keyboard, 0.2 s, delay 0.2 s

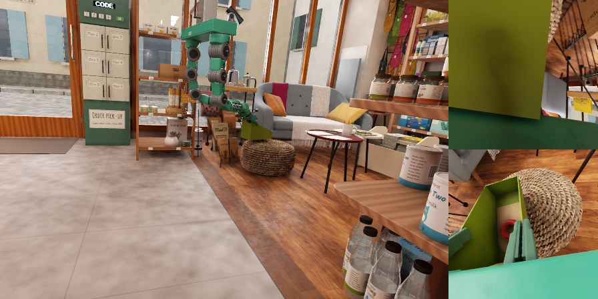R 329 355 2384, 62 63 46, 59 0 -80, 2. L 265 365 2494, 56 72 41, -59 0 81, 2. Base. Camera 380, 2 24 97, 100 -8 0

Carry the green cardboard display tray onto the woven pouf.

R> d22 f3 w1 e2 x2 L> d25 f2 w2 e2 x2
